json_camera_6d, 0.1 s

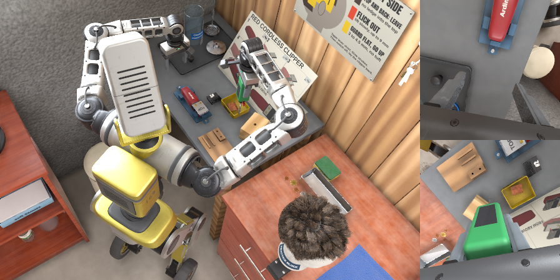R 125 -186 1455, -6 52 85, -25 -83 50, 42. L -144 -321 1666, -5 53 85, -83 45 -33, 76. Base. Camera 1383, 5 -53 -85
{"right": {"position": [0.125, -0.186, 1.455], "rotation": [-0.968, 0.182, -0.175, -0.246, -0.832, 0.498], "gripper": 0.042}, "left": {"position": [-0.144, -0.321, 1.666], "rotation": [0.560, 0.719, -0.411, -0.827, 0.453, -0.334], "gripper": 0.076}, "base": [0.000, 0.000, 0.000]}

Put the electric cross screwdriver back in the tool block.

{"right": {"position": [0.139, -0.181, 1.451], "rotation": [-0.919, 0.305, -0.249, -0.389, -0.795, 0.466], "gripper": 0.032}, "left": {"position": [-0.139, -0.318, 1.665], "rotation": [0.560, 0.720, -0.411, -0.827, 0.452, -0.334], "gripper": 0.066}, "base": [0.000, 0.000, 0.000]}
